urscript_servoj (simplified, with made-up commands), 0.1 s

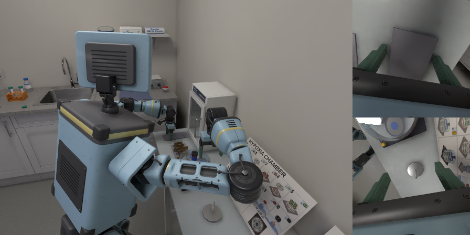R joints 130 71 -94 124 -74 100 3, 363 -330 264, 0 1 -100, 78 -63 0, 90. L joints 97 19 -96 57 87 -80 8, 598 170 16, -5 2 -100, 51 86 -1, 92. Torso joints 471. Base. Camera -279 -669 850, 66 58 -49, 67 -74 2
right: servoj([2.2753, 1.2471, -1.6376, 2.1726, -1.2898, 1.7460, 0.0543])
right: rq_move(47)
left: servoj([1.6959, 0.3290, -1.6714, 0.9974, 1.5218, -1.3892, 0.1406])
left: rq_move(41)
set_torso([0.471])
set_base([0.000, 0.000, 0.0000])

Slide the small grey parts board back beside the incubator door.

left: servoj([1.7291, 0.3514, -1.6544, 1.0443, 1.5290, -1.4288, 0.1612])
set_base([0.000, 0.000, -0.0004])
